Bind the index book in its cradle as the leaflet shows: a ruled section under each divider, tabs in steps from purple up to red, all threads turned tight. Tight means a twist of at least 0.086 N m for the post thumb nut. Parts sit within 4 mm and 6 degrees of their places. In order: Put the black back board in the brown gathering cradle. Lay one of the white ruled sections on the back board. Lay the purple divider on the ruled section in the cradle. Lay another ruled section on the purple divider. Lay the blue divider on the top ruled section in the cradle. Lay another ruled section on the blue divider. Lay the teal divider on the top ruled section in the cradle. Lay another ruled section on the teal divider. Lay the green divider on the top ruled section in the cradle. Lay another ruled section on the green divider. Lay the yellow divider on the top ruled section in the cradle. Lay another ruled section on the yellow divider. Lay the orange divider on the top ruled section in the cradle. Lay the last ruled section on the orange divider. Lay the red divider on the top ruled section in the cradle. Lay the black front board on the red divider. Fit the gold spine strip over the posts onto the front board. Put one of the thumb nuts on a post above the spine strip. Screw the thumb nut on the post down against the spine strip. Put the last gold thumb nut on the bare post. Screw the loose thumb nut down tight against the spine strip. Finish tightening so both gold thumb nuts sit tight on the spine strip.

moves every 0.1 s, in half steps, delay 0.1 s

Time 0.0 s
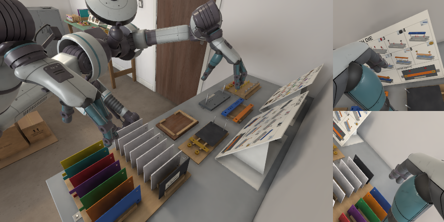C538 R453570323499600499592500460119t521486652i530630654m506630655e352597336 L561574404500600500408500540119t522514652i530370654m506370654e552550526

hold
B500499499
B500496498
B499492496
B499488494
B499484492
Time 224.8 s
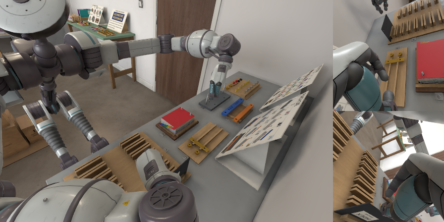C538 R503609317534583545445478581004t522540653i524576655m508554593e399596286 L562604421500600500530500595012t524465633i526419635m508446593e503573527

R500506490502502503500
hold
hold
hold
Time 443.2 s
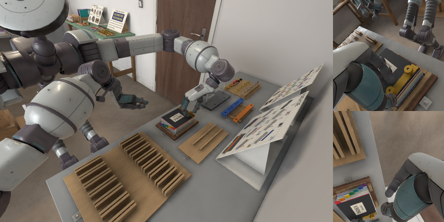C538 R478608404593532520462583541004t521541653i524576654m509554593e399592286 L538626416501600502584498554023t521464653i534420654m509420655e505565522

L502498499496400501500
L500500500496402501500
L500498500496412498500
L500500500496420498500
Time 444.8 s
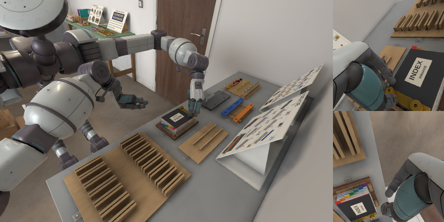C538 R478608404593532520462583541004t521541653i524576654m509554593e399592286 L539626416497600495490505599016t522464653i534426654m509428655e490572545

Li500505500m500505500
L500506500499504498500i500505500m500499500
L500508500499526498500i500505500m500499499
Re502500499 L500508500500550500500t500496500i500501500m500503499e524486471
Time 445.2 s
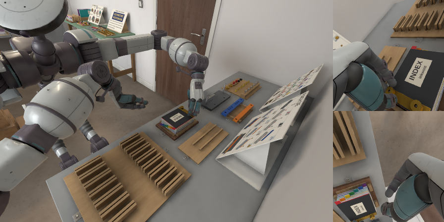C538 R478608404593532520462583541004t521541653i524576654m509554593e399592286 L539626416498600494493505600012t522464653i534432655m509431655e491572544

L500508500501560502500t500491498i499503498m499508497
L503508500501562502500t499485496i498506497m499511496
L500504500501562502500t500483495i498507496
L500504500500558500500t498484495i498508497m499507497
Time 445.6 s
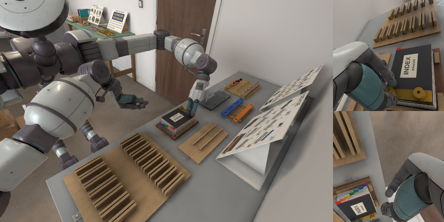C538 R478608404593532520462583541004t521541653i524576654m509554593e399592286 L539626416496600496536505593008t524462653i534432654m509434654e498569535

L500504500500538500500
Lt497485495
hold
hold
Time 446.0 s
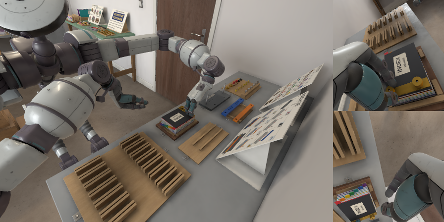C538 R478608404593532520462583541004t521541653i524576654m509554593e399592286 L539626416495600496556506583008t524461652i534432654m508434654e501568531

L500504500503522500500e515490477
L500504500503544500500t496485496
L499504498501552502500
L500504500501548502500e527490452
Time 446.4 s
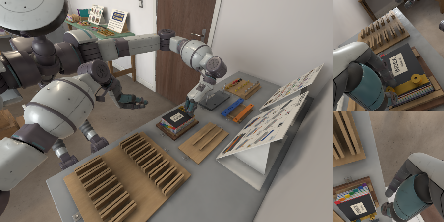C538 R478608404593532520462583541004t521541653i524576654m509554593e399592286 L539626416495600498571506570008t524462653i534432654m508434654e505567524

L500502500503530500500
L502502499502512499500
Lt495485495m500506498
hold
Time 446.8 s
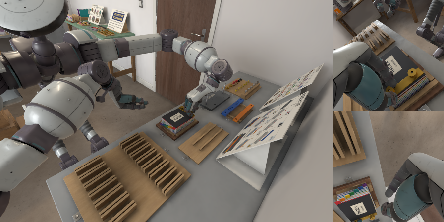C538 R478608404593532520462583541004t521541653i524576654m509554593e399592286 L539626416494600499583506556008t524462653i534432654m508434654e507566520

L500504500501504502500
L500504500503522500500
L500504500502540499500
L502504499500550500500e523488449
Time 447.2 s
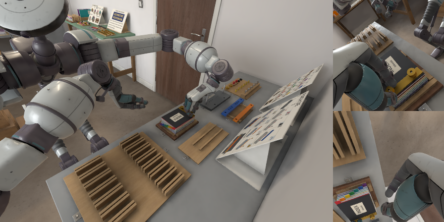C538 R478607404593532520462583541004t521541653i524576654m509554593e399592286 L538626416494600500588505547008t523461653i534432654m508434654e509565516

L500504497500550500500
L500504497503532500500t494485496
L500504500
hold
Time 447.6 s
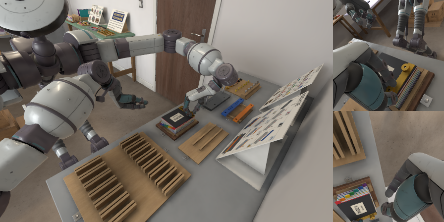C538 R478608404593532520462583541004t521541653i524576654m509554593e399592286 L538626416494600501598506521008t524462653i534432654m508435654e511564509

Lt495484495m501504498
L500504500502504499500
L500504500500522500500
L501504502500542500500
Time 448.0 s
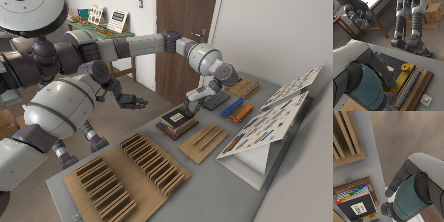C538 R478608404593532520462583541004t521541653i524576654m509554593e399592286 L538626416494600502598505520009t520462653i534432654m509434654e512564508

L501504502500550500500
L500504500502548499500e513490459
L500504500503532500500
Lt491483494
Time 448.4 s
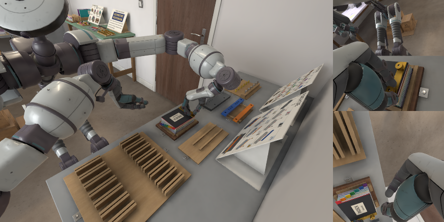C538 R478608404593532520462583541004t521541653i524576654m509554593e399592286 L539626416495600503599505488009t525463653i533432654m509433654e514563502

hold
L500504500498502501500
hold
Lt494488497i499506498m500503499
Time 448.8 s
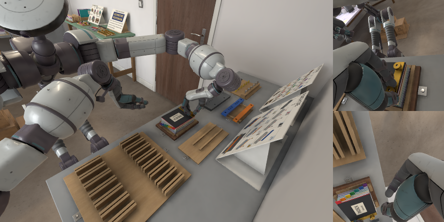C538 R478608404593532520462583541004t521541653i524576654m509554593e399592286 L539626416496600504599505484009t526463653i533432654m509434654e514562500

Lt497496499i500502499m500501500
Lt500501500i500499500m500499500
hold
Lt499501500i499499500m500498500
L500502500500502500500t499501500i500499500
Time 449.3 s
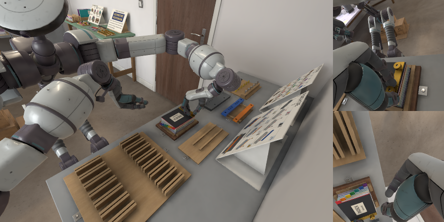C538 R478608404593532520462583541004t521541653i524576654m509554593e399592286 L538626416495600503598505483012t527464653i534431654m509433654e514563500

Lt499504500i500496500m500496500
L502502499t498507500i500490500m500490500
Lt497508500i500485500m500484499
L500502500t496504500i500483500m500487500
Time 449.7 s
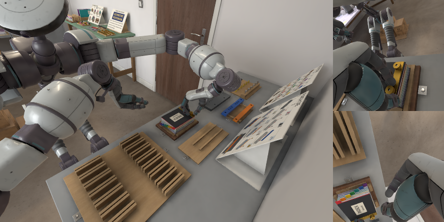C538 R478608404593532520462583541004t521541653i524576654m509554593e399592286 L539626416495600504598505482023t525469653i533425654m509426654e514563500

Lt497500500i500487500m500494501
Lt498498500i500492500m500499501
Lt499496500i500496500
Li500502501
